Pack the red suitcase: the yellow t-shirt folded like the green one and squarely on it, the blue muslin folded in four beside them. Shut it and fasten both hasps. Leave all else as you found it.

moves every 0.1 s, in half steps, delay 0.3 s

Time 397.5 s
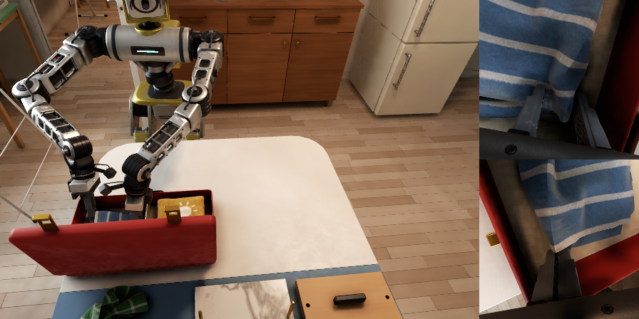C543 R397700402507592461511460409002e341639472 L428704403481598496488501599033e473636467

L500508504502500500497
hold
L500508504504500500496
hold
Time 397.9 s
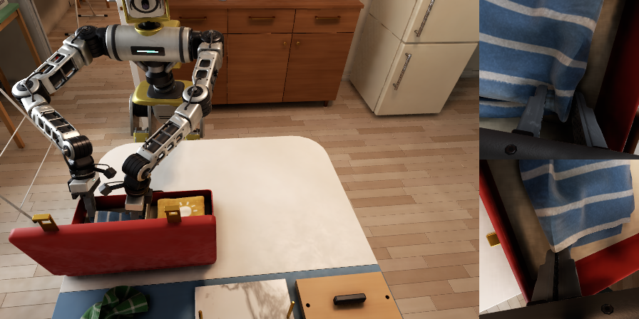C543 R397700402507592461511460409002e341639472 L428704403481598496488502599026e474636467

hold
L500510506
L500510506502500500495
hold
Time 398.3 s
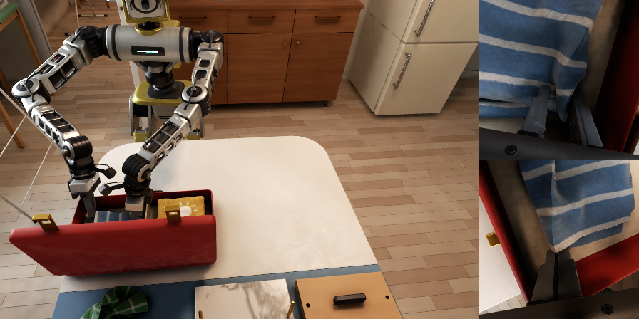C543 R396700402507592461511460409002e341639472 L428704403481598497488501599023e473636467

L500508504502502498497
hold
L502510502502500500495
hold
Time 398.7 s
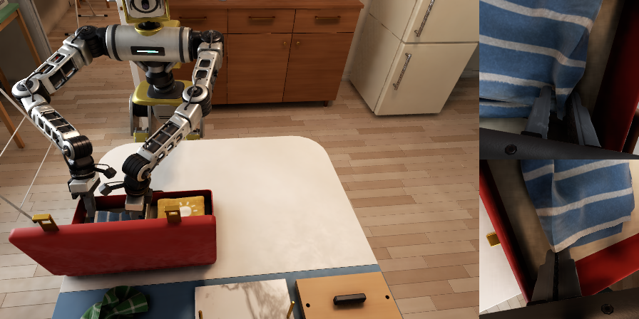C543 R397700402507592461511460409002e341639472 L428704403480598497488501599017e473636467

hold
hold
L502508502500500500496
hold
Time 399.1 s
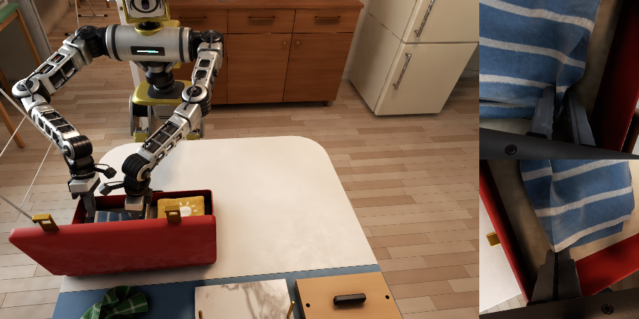C543 R397700402507592461511460409002e341639472 L428704403481598497489501599013e473636467

L502510500502500498497
L502510500502500498500
hold
hold
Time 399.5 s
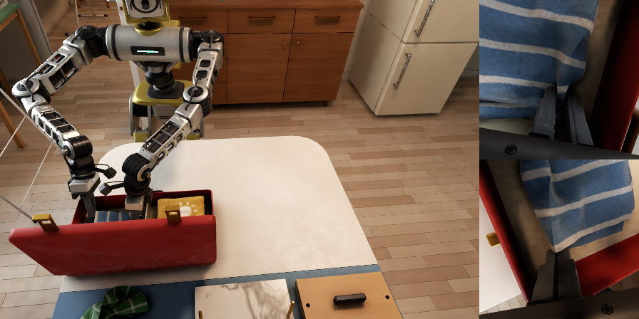C543 R397700402507592461511460409002e341639472 L428704404481598497489501599007e473636467

L502508500500500500497
hold
L504510500
hold
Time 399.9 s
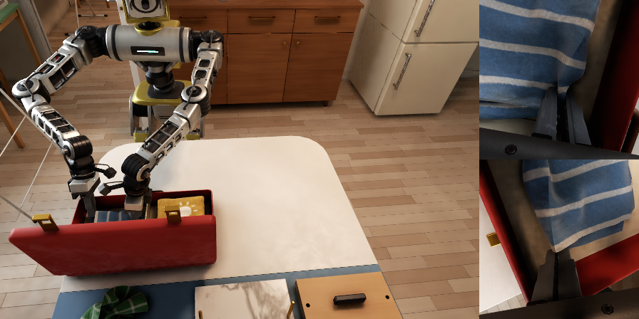C543 R397700402507592461511460409002e341639472 L428704404481598497489501599004e473636467

hold
L502510500500500500505
hold
hold
hold
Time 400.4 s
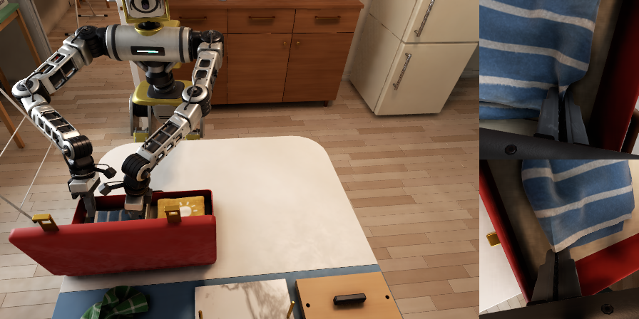C543 R397700402507592461511460409002e341639472 L428704404480598497489501599004e473636467

hold
R500494496506500502500 L504508500496500498500
R500486492510502502500 L504504500490500498500
R500478490510502502500 L504500500486500498500
R500476490510500502500 L502494500484498497500
R500472486504500500500 L502488500484498497500
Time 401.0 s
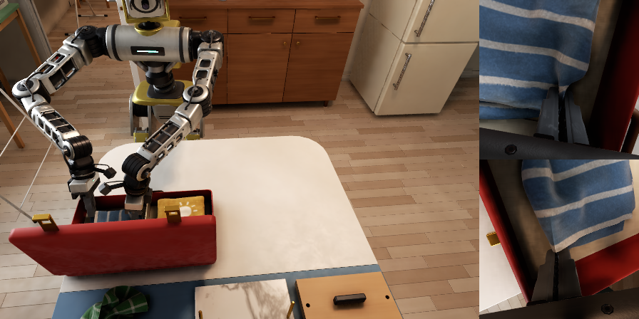C543 R396699401506593463511463408002e343638471 L428704404481598495489503599004e477636467

R503470484496500500500 L502482498482500497500
R501466482492500500500 L500478500480500497500
R501462478488500500500 L502474498480500495500
R501458474486500500500 L502468496480500495500
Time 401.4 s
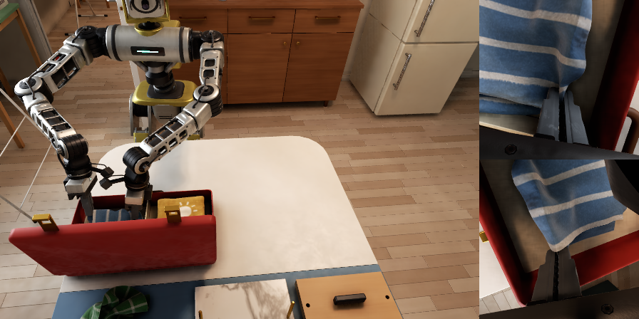C543 R397693398505594468511467406002e346635469 L428702403483597483488515598004e485634466

R499456472486500498500 L504464492480500497500
R499456472486500498500 L507456480482500497500
R499456470486502500500 L507448468484500495500
R499456468488502500500 L507444462484498495500e496466498
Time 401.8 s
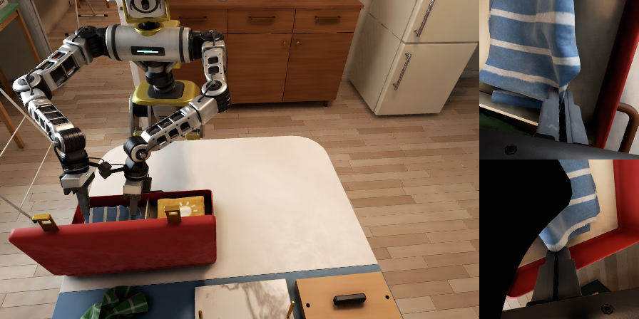C543 R398685394506591460511459409002e346632469 L428695403484593468489531594004e491629466

R501456470488502500500 L507440460482498497500
R503458470488500500500 L507442460484500497500
R503460470488500500500 L507444460486500498500
R503464472490500498500 L505448462486500498500
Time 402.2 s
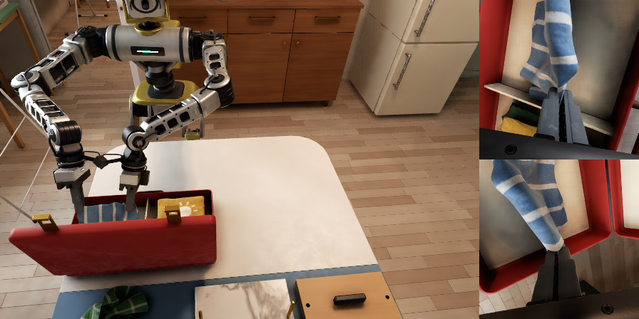C543 R398675387507587451510450414002e347629468 L429682395487588454489545589004e491622466

R503464472490500498500 L503452466486500498500
R503468472490500500500e512482496 L503454466488500498500
R503470474490500500500 L503458466488500500500
R503472476492500500500 L503462468488500500500
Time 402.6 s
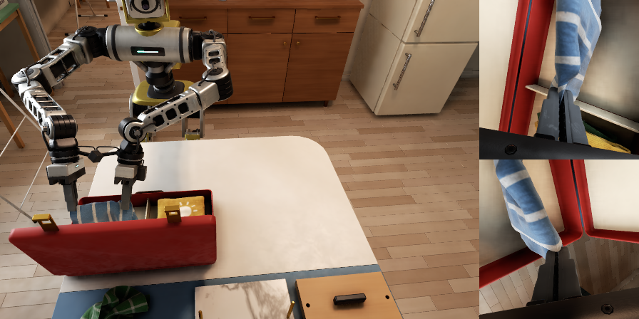C543 R399667381508583445509444417002e349626467 L430672388488583446490553584003e489618466

R505476476492500498500 L503466468490500500500
R503478476492500500500 L503470470490500498500
R501482480492500500500 L503476474492500498500
R502488490 L503486484494500500500
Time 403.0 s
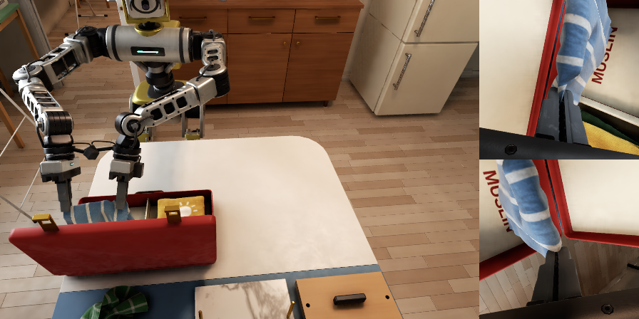C543 R399661376508579440509439421002e352623466 L431663381489579439490560579003e486616466

hold
hold
hold
hold
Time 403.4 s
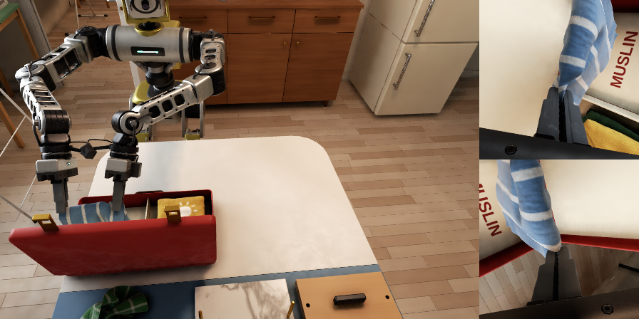C543 R400657372509577436509436424002e354622466 L432659376489576435491564576003e485616466

hold
hold
hold
R500500498
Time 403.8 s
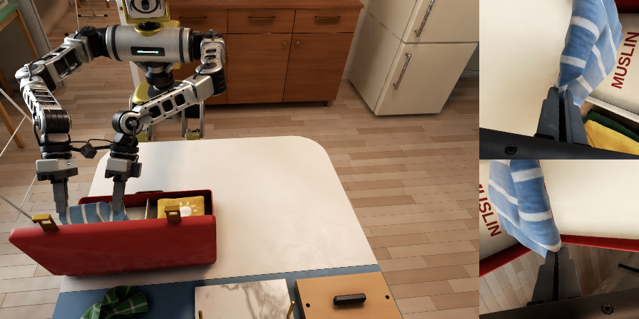C543 R400657372509577436509436424002e354622466 L432659376489575435491564576003e485616466

hold
hold
hold
hold
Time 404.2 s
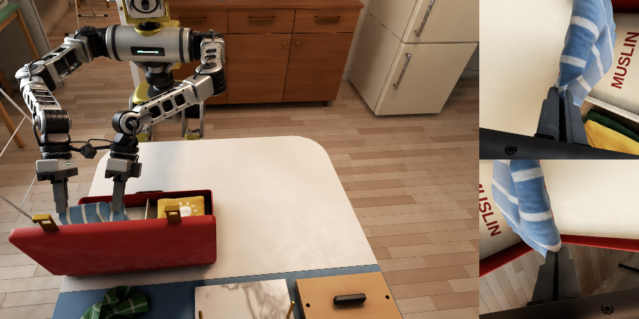C543 R400658372509577436509436424002e354622466 L432659376489576435491564576003e485616466

hold
hold
hold
hold
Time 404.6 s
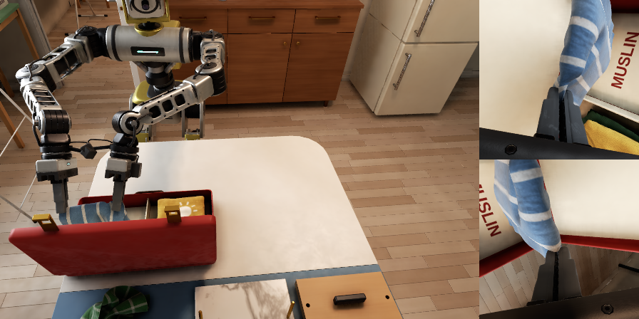C543 R400657372509577436509436424002e354622466 L432659376489576435491564576003e485616466

hold
hold
hold
hold
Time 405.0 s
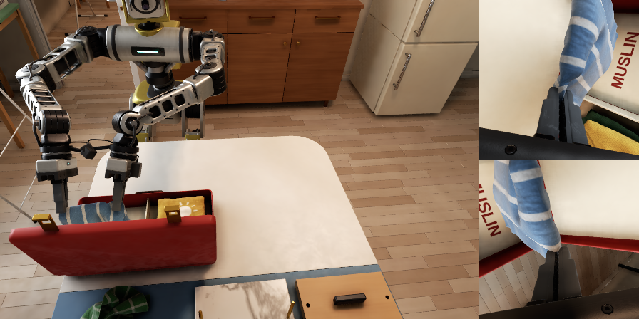C543 R400657372509577436509436424002e354622466 L432659376489576435491564576003e485616466

hold
hold
hold
hold
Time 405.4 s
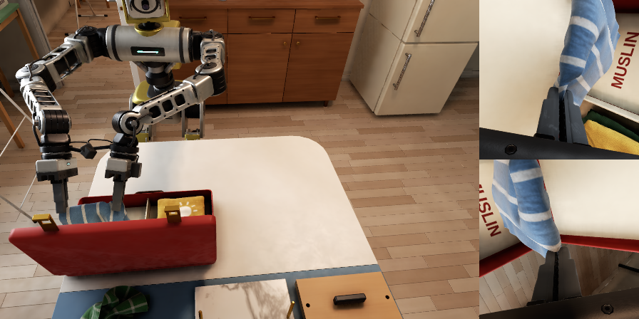C543 R400657372509577436509436424002e354622466 L432659376489576435491564576003e485616466

hold
hold
R500506498498500500500 L498500496496502500500
R500510494494502498500 L496500492494504500500
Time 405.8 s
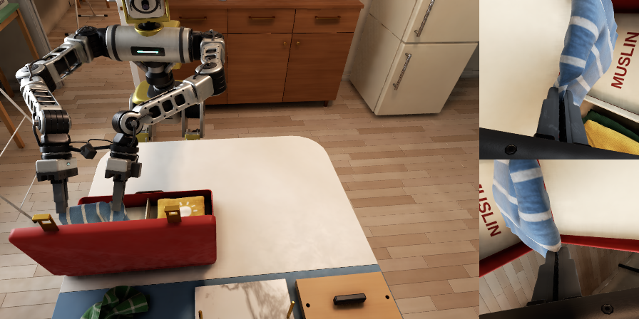C543 R400657372509577436509436424002e354622466 L432659376489576435491564576003e485616466

R498512490492504498500 L496504488492504500500
R498508490492504500500 L499508484490504500500
R498508488490504500500 L499510482490506500500
R500510486490506500500 L501510480490506500500
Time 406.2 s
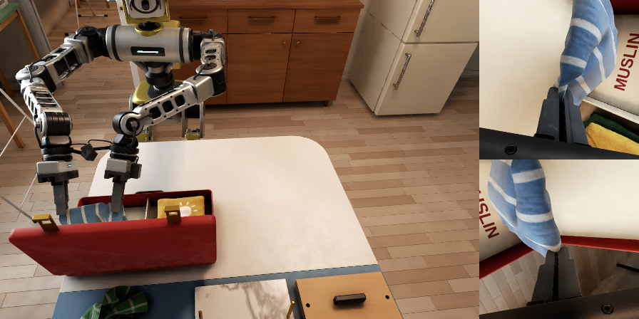C543 R400659371508574433507433426002e354624466 L431659374487572432493568573003e485616466

R501512484490508500500 L501510476490508500500
R501512484490508500500 L503512474490508498500e492510500
R500512488492508500500 L503514478492508500500e494508500
R502514498494510500500 L500514488494510500500
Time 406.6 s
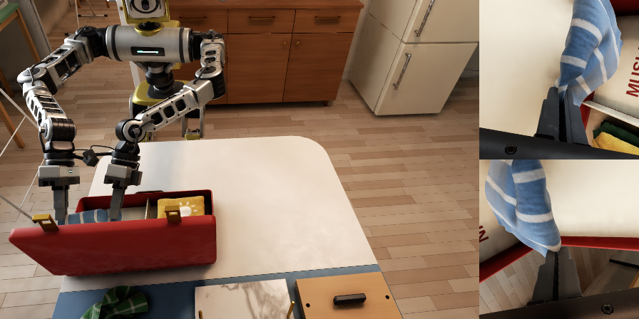C543 R400661368506569428504428431002e355626466 L431661370485568428496572569003e484619466

R502518514496510500500 L500518504496510500500
R499520530498510500500 L499520520498510500500
R495522536502510500500 L497520526502510500500
R497520536506510500500 L497520526506510500500
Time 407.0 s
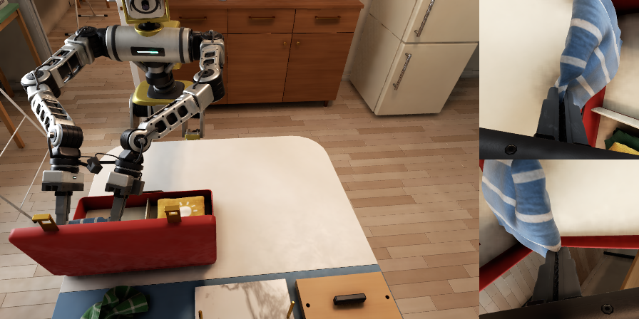C543 R400665368501566425499425434002e355628466 L431665367480564426501575566003e485621466

R499522534508508498500e486496504 L497522526508508500500
R499524534508506498500e486500504 L499522526508506500500
R499524532510504498500 L497522528510504498500
R499524530510504500500 L499524528510504498500
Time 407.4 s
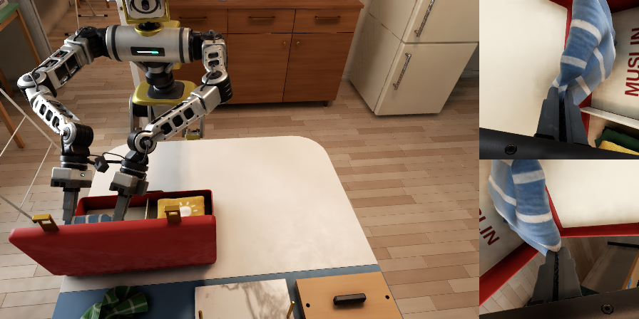C543 R399669376496568427494427432002e351629467 L431669373475567430506573568003e491622466

R497526530512502500500 L499526528512502498500
R499528528512500498500 L499528528512500498500
R497528528512500498500 L497528528512500498500
R497528528512500498500 L499530528512500498500
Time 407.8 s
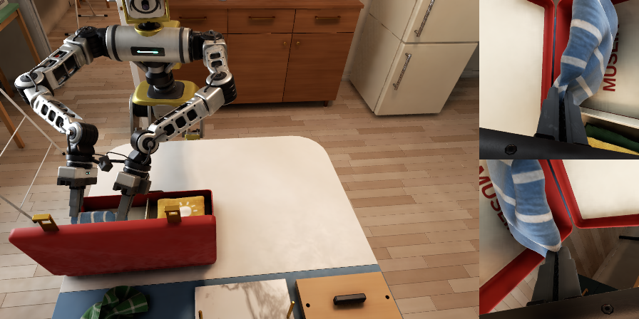C543 R399675382494573432492432427002e349630468 L430674379474572436508568573003e493623467

R497528528514500498500 L499528528514500498500
R497528528514500498500 L497528528514500498500
R499526526514500498500 L497526526514500498500
R499524522514500498500 L497524524514500498500
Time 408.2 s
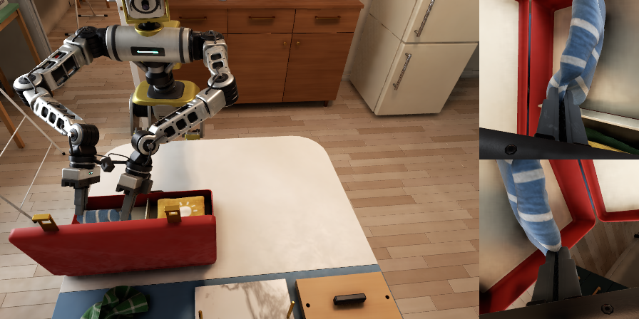C543 R399681389495580440491439421002e347633469 L430681385475578443509560579003e494625467

R497524520514500498500 L497524522512500498500
R497524520514500498500 L497524520512500498500
R499522520512500498500 L499522518514500498500
R499520518512500498500 L499520516514500498500
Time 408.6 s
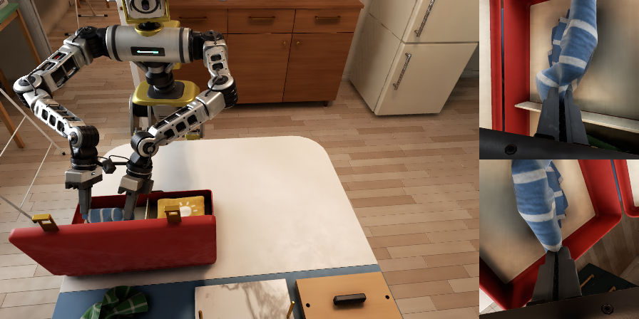C543 R398687394496586449491449414002e346634469 L429687391476584452509551585003e494627467

R497520516512500498500 L497520516512500498500
R498518514512500498500 L498518514512500498500
R500518512512500500500 L500516512512500500500
R500518512512500500500 L500516512510500500500e492502498
